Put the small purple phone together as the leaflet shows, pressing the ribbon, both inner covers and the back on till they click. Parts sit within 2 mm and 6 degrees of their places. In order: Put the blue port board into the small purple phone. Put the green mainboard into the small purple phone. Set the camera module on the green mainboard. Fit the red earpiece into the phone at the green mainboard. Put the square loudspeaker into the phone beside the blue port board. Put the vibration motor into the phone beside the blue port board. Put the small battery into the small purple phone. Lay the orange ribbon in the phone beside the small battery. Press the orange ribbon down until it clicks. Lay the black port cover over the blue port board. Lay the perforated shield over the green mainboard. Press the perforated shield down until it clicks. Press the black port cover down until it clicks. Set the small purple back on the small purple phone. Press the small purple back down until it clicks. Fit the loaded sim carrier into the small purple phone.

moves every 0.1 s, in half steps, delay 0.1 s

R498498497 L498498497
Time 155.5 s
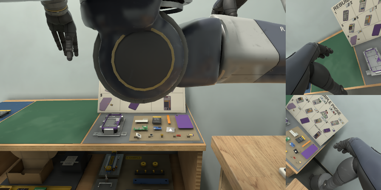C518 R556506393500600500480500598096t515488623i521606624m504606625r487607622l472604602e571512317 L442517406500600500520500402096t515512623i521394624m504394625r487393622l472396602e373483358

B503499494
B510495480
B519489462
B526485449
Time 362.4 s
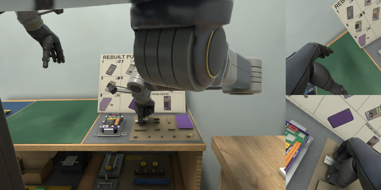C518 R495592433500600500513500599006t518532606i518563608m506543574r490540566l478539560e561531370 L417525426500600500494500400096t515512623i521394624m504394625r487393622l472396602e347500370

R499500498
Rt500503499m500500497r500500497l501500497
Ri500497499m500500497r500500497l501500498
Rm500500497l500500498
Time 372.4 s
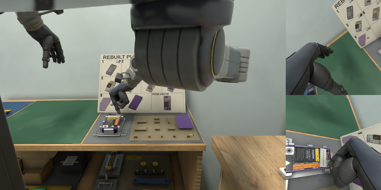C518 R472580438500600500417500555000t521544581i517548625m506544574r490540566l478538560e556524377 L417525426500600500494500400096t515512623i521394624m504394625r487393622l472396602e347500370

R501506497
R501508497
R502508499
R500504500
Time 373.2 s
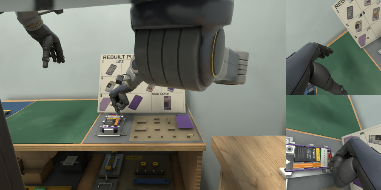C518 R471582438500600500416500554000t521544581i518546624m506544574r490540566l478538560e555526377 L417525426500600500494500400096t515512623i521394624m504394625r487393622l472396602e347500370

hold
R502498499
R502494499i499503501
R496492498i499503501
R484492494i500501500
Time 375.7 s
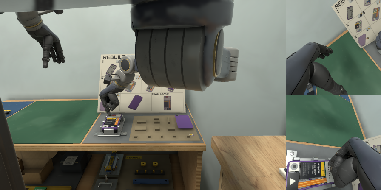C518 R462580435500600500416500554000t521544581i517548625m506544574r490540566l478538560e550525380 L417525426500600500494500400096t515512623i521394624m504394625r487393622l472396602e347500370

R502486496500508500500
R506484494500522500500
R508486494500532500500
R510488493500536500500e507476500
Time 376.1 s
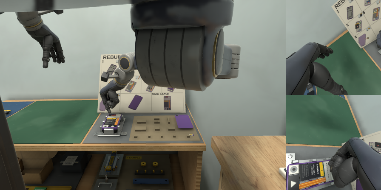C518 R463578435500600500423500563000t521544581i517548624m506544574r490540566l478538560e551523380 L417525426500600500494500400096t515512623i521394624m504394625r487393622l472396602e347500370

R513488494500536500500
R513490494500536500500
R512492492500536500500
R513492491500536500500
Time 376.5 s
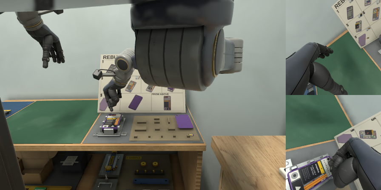C518 R465576434500600500443500582000t521544581i517548624m506544574r490540566l478538560e553519380 L417525426500600500494500400096t515512623i521394624m504394625r487393622l472396602e347500370

R514492493500536500500
R514494493500536500500e490494507
R512496492500536500500e487494509
R510496493502536499500e485498510
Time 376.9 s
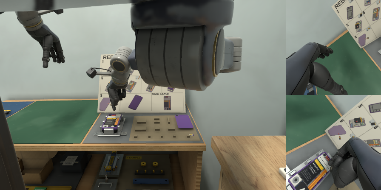C518 R469574432500600500468500595000t521544581i517548624m506544574r490540566l478538560e552518380 L417525426500600500494500400096t515512623i521394624m504394625r487393622l472396602e347500370

R508496494500530500500
R505498497499520498500
R502498496499510498500
hold
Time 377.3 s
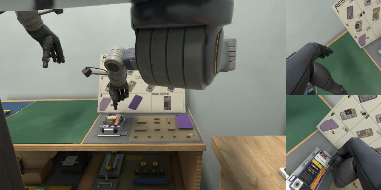C518 R470574432500600500487500599000t521544581i517548624m506544574r490540566l478538560e550518382 L417525426500600500494500400096t515512623i521394624m504394625r487393622l472396602e347499370

hold
hold
R498510504500508500500
R492522510500516500500
R489528512500520500500
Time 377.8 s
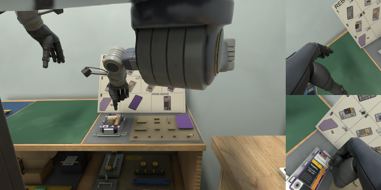C518 R470575432500600500490500600000t521544581i517548624m506544574r490540566l478538560e548519383 L417525426500600500494500400096t515512623i521394624m504394625r487393622l472396602e347499370

R490528514500520500500
R494520509500514500500
R499508503503508501500
R501506497
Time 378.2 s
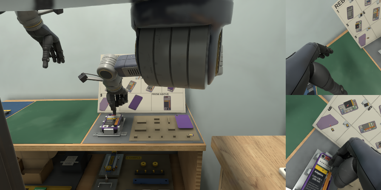C518 R467580435500600499504501600000t521544581i517548624m506544574r490540566l478538560e542522385 L417525426500600500494500400096t515512623i521394624m504394625r487393622l472396602e347499370

R501508497500500500500
R502508499
R502508499i499503501e498498501
R501512497
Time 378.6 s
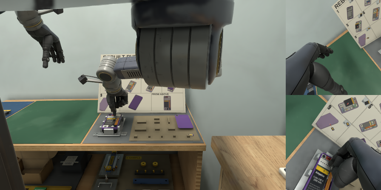C518 R467582436500600500505500600000t521544581i517547624m506544574r490540566l478538560e542524385 L417525426500600500494500400096t515512623i521394624m504394625r487393622l472396602e347499370

R501518497i499503501
R502522496
R501526494
R500530493
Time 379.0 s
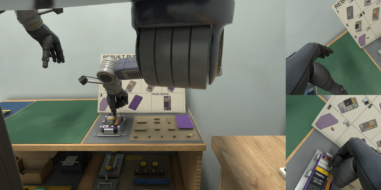C518 R468582436500600501505499600000t521544581i518545623m506544574r490540566l478538560e542523385 L417525426500600500494500400096t515512623i521394624m504394625r487393622l472396602e347499370

R499532491i499505502
hold
R498530489
R499522488
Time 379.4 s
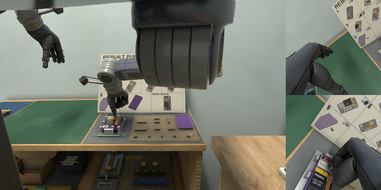C518 R468583437499600502505498600000t521544581i518543622m506544574r490540566l478538560e542524385 L417525426500600500494500400096t515512623i521394624m504394625r487393622l472396602e347500370

R498514487i499508503
R498504489i499507502
R499496491
R499488496i499506502e499488503
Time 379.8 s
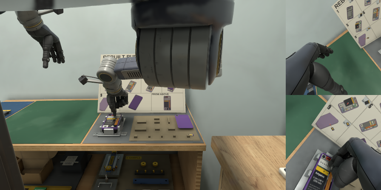C518 R467582436500600500505500600000t521544581i517547624m506544574r490540566l478538560e542524385 L417525426500600500494500400096t515512623i521394624m504394625r487393622l472396602e347500370

R501482497i500501500
Ri500500501
Ri500499500
Ri500499500
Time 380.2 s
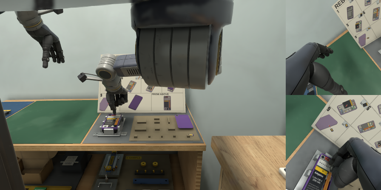C518 R467580435500600500505500600000t521544581i517551625m506544574r490540566l478538560e542522386 L417525426500600500494500400096t515512623i521394624m504394625r487393622l472396602e347499370

R502498499i500497499
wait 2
Ri500499500
R503498498
hold
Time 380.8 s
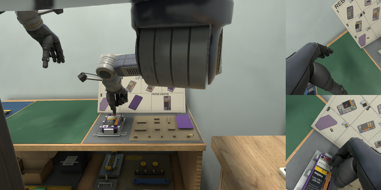C518 R467580435500600500505500600000t521544581i517548625m506544574r490540566l478538560e542522386 L417525426500600500494500400096t515512623i521394624m504394625r487393622l472396602e347499370

hold
hold
R501498480
R503496457i500501500
R506498433e516502492
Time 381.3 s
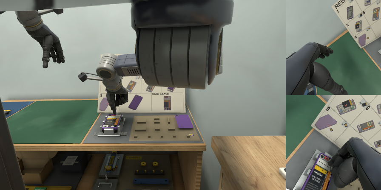C518 R468579434500600500505500600000t521544581i517547624m506544574r490540566l478538560e543522385 L417525426500600500494500400096t515512623i521394624m504394625r487393622l472396602e347499370

R508500418i500501500e518502491
R507502423e516506492
R505506439i500502501e508508494
R503508462i500502501
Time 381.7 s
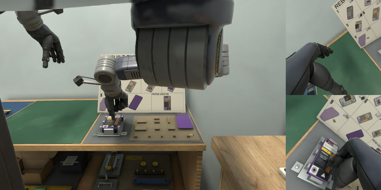C518 R469579418500600500505500600000t521544581i518546624m506544574r490540566l478538560e546523383 L417525426500600500494500400096t515512623i521394624m504394625r487393622l472396602e347500370

R502504482
R500506493
R501508497
R501508497
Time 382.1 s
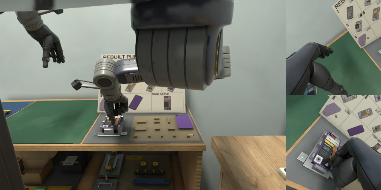C518 R469581413500600500505500600000t521544581i518548625m506544574r490540566l478538560e547524383 L417525426500600500494500400096t515512623i521394624m504394625r487393622l472396602e347500370

R501508497
R501512497
R501516497i499501500
R501522497
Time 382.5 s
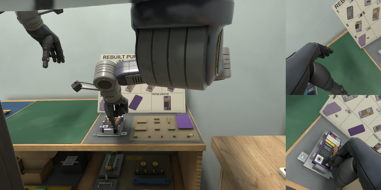C518 R469582413500600501505499600000t521544581i518546624m506544574r490540566l478538560e547525383 L417525426500600500494500400096t515512623i521394624m504394625r487393622l472396602e347499370

R501528494
R500528493i499503501
R502530492t500501500
Ri499504502
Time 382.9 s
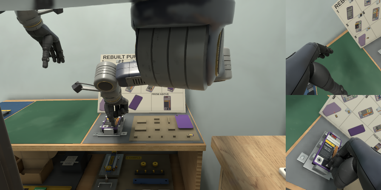C518 R469583414499600502505498600000t521543581i518543623m506544574r490540566l478538560e547526382 L417525426500600500494500400096t515512623i521394624m504394625r487393622l472396602e347500370

R501528490i499505502
R501522490i499506502
R499512488i498509503
R501502490e498492504
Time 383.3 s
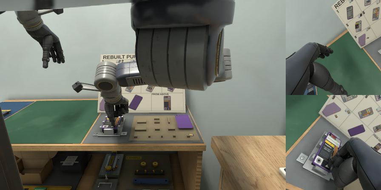C518 R469582414499600502505498600000t521544580i518543623m506544574r490540566l478538560e547526382 L417525426500600500494500400096t515512623i521394624m504394625r487393622l472396602e347500370

R501494494i498508502
R502490496i498507502
R503486498500498500500i499503501
R511482502500484500500i500499500
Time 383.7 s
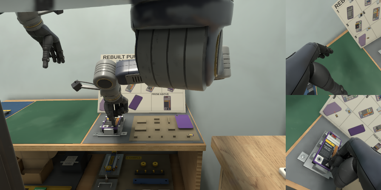C518 R469581413500600500505500600000t521544580i517550625m506544574r490540566l478538560e547524383 L417525427500600500494500400096t515512623i521394624m504394625r487393622l472396602e347500370

R520478508500470500500i501496499
R533484514500464500500e562474464
R541494518501462502500e564474455
R545498521501462502500
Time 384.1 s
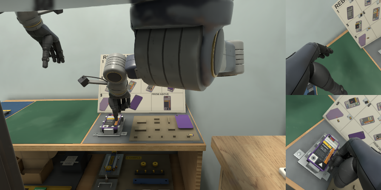C518 R473578415500600500486500599000t521544580i517549625m506544574r490540566l478538560e555520378 L417525426500600500494500400096t515512623i521394624m504394625r487393622l472396602e347500370

R546500522500464500500
R545502521500464500500
R544502519500462500500
R544502519500462500500
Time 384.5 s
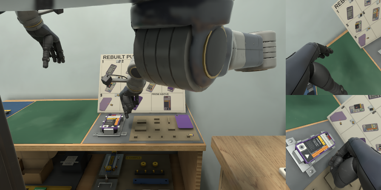C518 R483578420500600500459500591000t521544580i517548625m506544574r490540566l478538560e567515368 L417525426500600500494500400096t515512623i521394624m504394625r487393622l472396602e347499370

R543502522500462500500
R544502523500462500500
R543500522501464502500
R535500517501464502500
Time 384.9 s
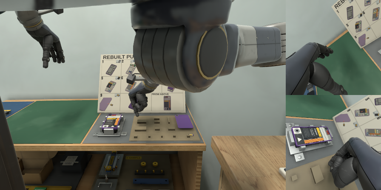C518 R493579426500600499434501575000t521544580i517548625m506544574r490540566l478538560e573512361 L417525426500600500494500400096t515512623i521394624m504394625r487393622l472396602e347499370

R527500511500464500500
R518500505500472500500e499522498
R508500502502482499500e498510501
R503500501502492499500
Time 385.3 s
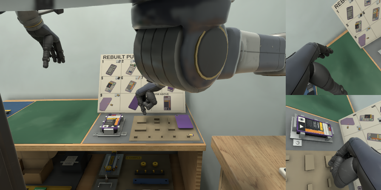C518 R500579429499600499418500557000t521544580i517548625m506544574r490540566l478538560e574517359 L417525426500600500494500400096t515512623i521394624m504394625r487393622l472396602e347500370

R501500497
hold
hold
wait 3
R498500497
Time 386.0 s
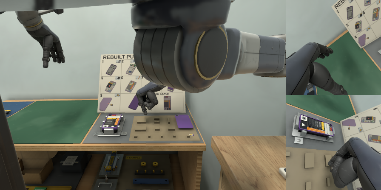C518 R500579429500600500416500554000t521544580i517548625m506544574r490540566l478538560e574517359 L417525426500600500494500400096t515512623i521394624m504394625r487393622l472396602e347499370

hold
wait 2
Rt500500502i499503501
Rt499498518i498517504
Rt497481538i497537504
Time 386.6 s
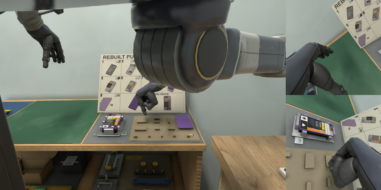C518 R500579429500600500416500554000t521544582i517550625m506544574r490540566l478538560e574517359 L417525426500600500494500400096t515512623i521394624m504394625r487393622l472396602e347500370

Rt495458540i498548499
Rt495448523i500540495l501501500
Rt498463506
Rt499481498
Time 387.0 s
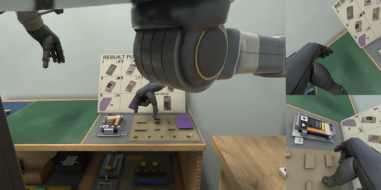C518 R500579429500600500416500554058t516499625i515601625m506544574r490540566l478539560e574517359 L417525426500600500494500400096t515512623i521394624m504394625r487393622l472396602e347500370

hold
hold
hold
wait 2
R517500501497490502500t500506501i500487502
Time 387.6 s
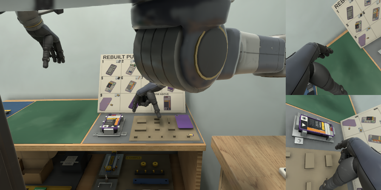C518 R500579429500600500416500554071t515488623i515606623m506544574r490540566l479539560e574517359 L417525426500600500494500400096t515512623i521394624m504394625r487393622l472396602e347500370

R535502503495482503500t500511501i500481497
R555502504493478504500t500513501i500484495
R571502506491474504500t500511498i500491491e497516499
R581504506491474504500t500511491i500496492e494508506
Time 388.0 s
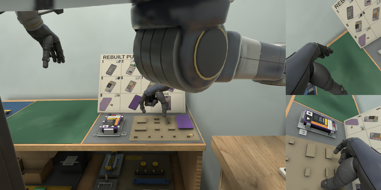C518 R509580430498600495409500542049t515500624i515586620m506544574r490540566l479539560e574522357 L417525426500600500494500400096t515512623i521394624m504394625r487393622l472396602e347500370

R587504507491474504500t500510490i500498498e488510515
R588508506491474504500t501516498i501489498m501500499r500500499l500500499e484506523
R584514507491474501500t500499501i500499497m501500500r501500500l500499500e476502535
R569516507490474499500t500499495r501500500e467498544
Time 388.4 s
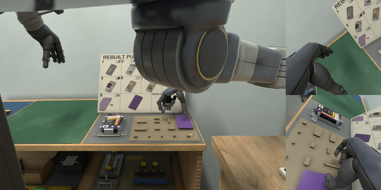C518 R529581431496599487403499523030t516516618i516577615m506544574r490540566l479539559e572524360 L417525426500600500494500400096t515512623i521394624m504394625r487393622l472396602e347500370

R551516505491476501500t500507495i500495500m500500499r500500499l501500499e462500547
R530510502494482499500t499498496i499502500m500500501r499500500l500501500e469498537
R513506498496490498500t499497497
R506502498499496498500r500500501l500500501
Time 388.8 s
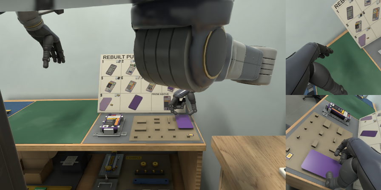C518 R538584432498598481400499508030t515515613i515578613m507544574r490540565l479539559e566524368 L417525426500600500494500400096t515512623i521394624m504394625r487393622l472396602e347500370

hold
hold
hold
R498508494
R499516491
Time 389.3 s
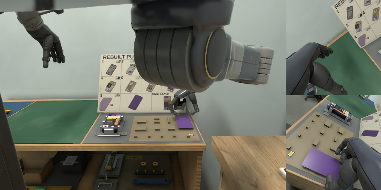C518 R539585432498598481400500507036t515512611i515582613m507544575r490540566l479539560e565523369 L417525426500600500494500400096t515512623i521394624m504394625r487393622l472396602e347500370

R499520491
R500520493
R499516496
R498512497
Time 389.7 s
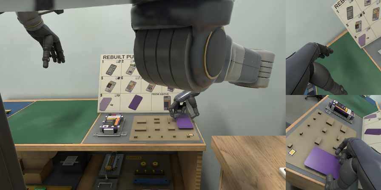C518 R539589431499598481400500507036t515512611i515582613m507544575r490540566l479539560e565526368 L417525426500600500494500400096t515512623i521394624m504394625r487393622l472396602e347500370

R498508497
hold
hold
hold
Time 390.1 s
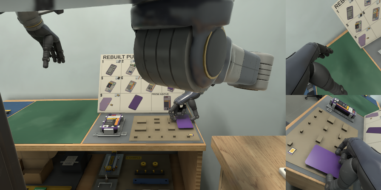C518 R539591431499598481400500507036t515512611i515582613m507544575r490540566l479539560e565527368 L417525426500600500494500400096t515512623i521394624m504394625r487393622l472396602e347500370

Rt500502500i500498500m500500499
Rt501505499i501495499m500500497r500500498l500500498
Ri501495499r500500497l501500497
Rt500504500m500500497r500500497
